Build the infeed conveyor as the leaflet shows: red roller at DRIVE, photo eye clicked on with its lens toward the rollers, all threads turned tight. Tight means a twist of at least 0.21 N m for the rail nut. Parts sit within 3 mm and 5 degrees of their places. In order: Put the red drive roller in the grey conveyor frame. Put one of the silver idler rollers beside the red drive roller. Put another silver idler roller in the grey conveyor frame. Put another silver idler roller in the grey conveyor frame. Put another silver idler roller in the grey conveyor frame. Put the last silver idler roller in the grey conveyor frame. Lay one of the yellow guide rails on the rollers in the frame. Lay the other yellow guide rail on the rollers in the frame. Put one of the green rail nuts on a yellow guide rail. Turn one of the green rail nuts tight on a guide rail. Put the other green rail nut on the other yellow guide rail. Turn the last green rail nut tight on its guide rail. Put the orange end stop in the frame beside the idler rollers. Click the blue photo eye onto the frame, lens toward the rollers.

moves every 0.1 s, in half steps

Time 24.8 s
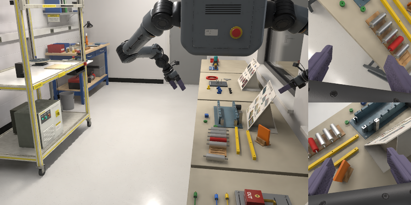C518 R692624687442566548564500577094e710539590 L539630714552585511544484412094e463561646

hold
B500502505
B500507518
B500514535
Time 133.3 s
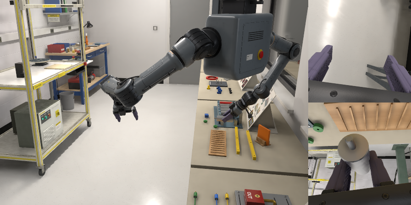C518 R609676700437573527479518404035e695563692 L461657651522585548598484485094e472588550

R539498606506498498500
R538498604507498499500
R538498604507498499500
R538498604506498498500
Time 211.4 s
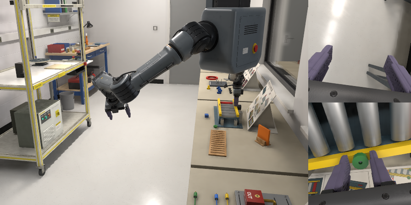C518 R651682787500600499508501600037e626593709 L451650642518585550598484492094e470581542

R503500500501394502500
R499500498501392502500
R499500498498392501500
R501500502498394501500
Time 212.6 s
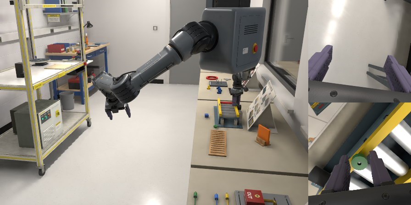C518 R651683786500600499432499427037e641588709 L451650642518585550598484492094e470581542

R498500501501394502500
R500500500500394500500
R500500500498394501500
R500498500500392503500
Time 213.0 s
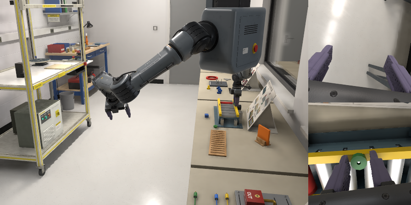C518 R651682787500600499506499400037e642581715 L451650642518585550598484492094e470581542

R500498500501392502500e499490508
R500500500500392500500e500500500
R500502500498392501500e498500501
R500500500498400501500e499502498
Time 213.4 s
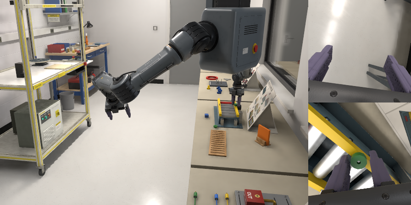C518 R651682786500600498577499436037e642580716 L451650642518585550598484492094e470582542

R500500500500438500500
hold
hold
R500498500501500502463
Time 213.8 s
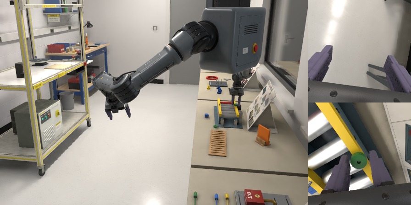C518 R651682786500600499587499451037e642580715 L451650642518585550598484492094e470581542

hold
R501500502500500500500
hold
hold
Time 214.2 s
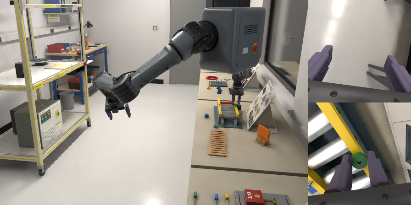C518 R651682787500600499587500451030e642580715 L451650642518585550598484492094e470581542

hold
hold
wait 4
R502498499502508499500
R502498499502546499500
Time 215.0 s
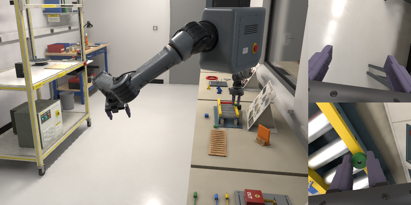C518 R651682787500600500586500449027e642581715 L451650642518585550598484492094e470581542

R502498499500586500500
R502498499500604500500e502526479
R502498499500608500500
R502498499500610500500
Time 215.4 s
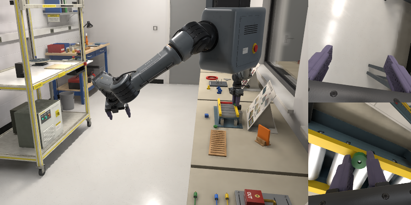C518 R651682787500600500531500405027e642586711 L451650642518585550598484492094e470581542

R502498499500610500500
R502498499500610500500
R502498499500610500500
R502498496500610500500
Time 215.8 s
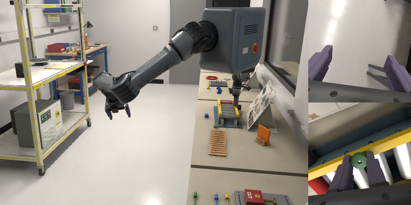C518 R651682787500600500451500413027e640591707 L451650642518585550598484492094e470581542

R502498496500610500500
R502498496499610498500
R502498496499608498500
R500498497500610500500
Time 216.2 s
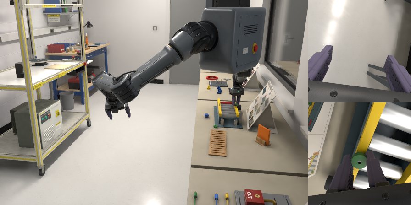C518 R651682787500600500403500476027e634596704 L451650643518585550598484492094e470581542

R500500497500610500500
R500500497500610500500
R500500497500610500500
R499500496500610500500
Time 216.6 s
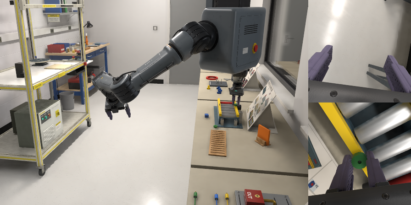C518 R651682787501600500417500555027e629596705 L451650643518585550598484492094e470581542

R499500496500608500500
R500500497498608501500
R500500497500610503500
R500500497500610500500
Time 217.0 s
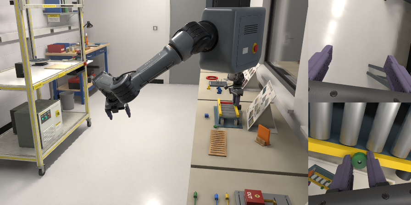C518 R651682787500600500474500596027e625591711 L451650643518585550598484492094e470581542

R500500497500608500500
R500500497500608500500
R500500497500608500500
R500500497500606500500
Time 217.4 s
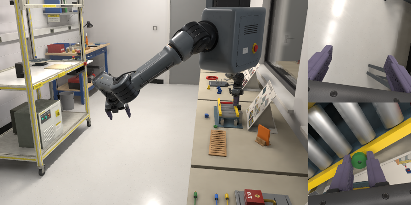C518 R651683787500600500562500579027e626583717 L451650643518585550598484492094e470581542

R499500498500606500500e505484511
R499500498500608500500
R500500497500600500510e498498501
R500500497500562500500
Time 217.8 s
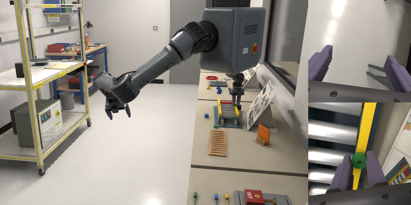C518 R651683787500600500599500511027e627580719 L451650643518585550598484492094e470582542

R502500499500522500500
hold
R500498503500492500500
R498498501500454500500
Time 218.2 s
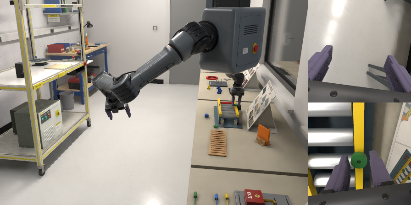C518 R651683787500600500600500503037e627580719 L451650642518585550598484492094e470582542

R500500500500412500500
R500502500500394500500e487536475
R500500500500392500500
R499500498500392500500
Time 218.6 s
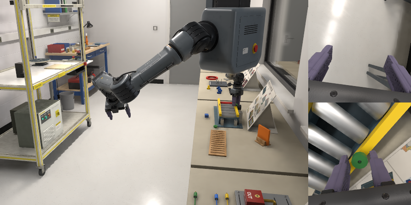C518 R651682786500600500572500569037e625587714 L451650642518585550598484492094e470582542

R500500500500392500500
R502502499500392500500
R503500500500394500500
R500500500500394500500
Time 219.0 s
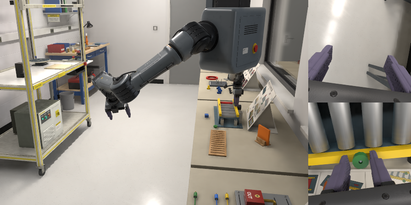C518 R651683786501600500508500600037e626594708 L451650642518585550598484492094e470582542

R500500500500392500500
R500500500498392501500
R500500500500394503500
R501500502501394502500
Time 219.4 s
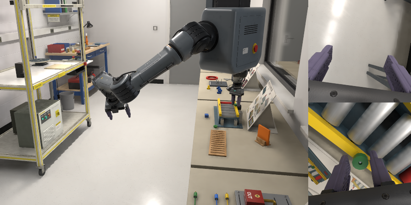C518 R651682787501600500425501566037e630597704 L451650642518585550598484492094e470582542

R502500499500394500500
R500500500498394501500
R500500503498394501500
R501500502500394500500
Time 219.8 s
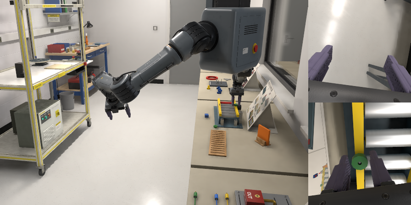C518 R651683787501600500400501490037e636595704 L451650642518585550598484492094e470582542

R500500500501394502500
R499500498500394503500
R500498500498392501500
R500498500500392500500
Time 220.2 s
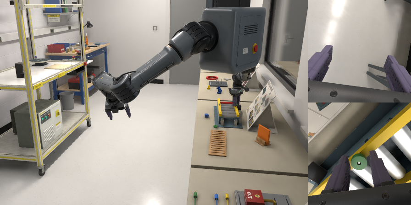C518 R651683786501600500440500420037e641590708 L451650642518585550598484492094e470582542

R500500500500394500500
R500500500498394501500
R500498503498394501500
R501498502500394500500
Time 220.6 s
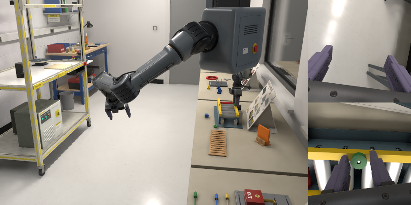C518 R651682787500600500516500401037e643582714 L451650642518585550598484492094e470582542

R500502497500392500500
R500500500500392500500
R498500501500400500500e498498501
R500500500500438500500e501508494
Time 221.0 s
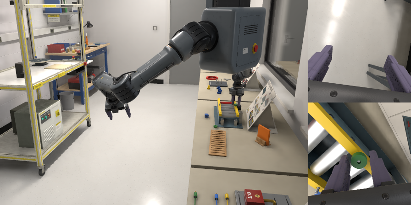C518 R651682787500600500582500443037e642580716 L451650643518585550598484492094e470581542

hold
R500500500500498500500
R500498503500500500491
R500500500
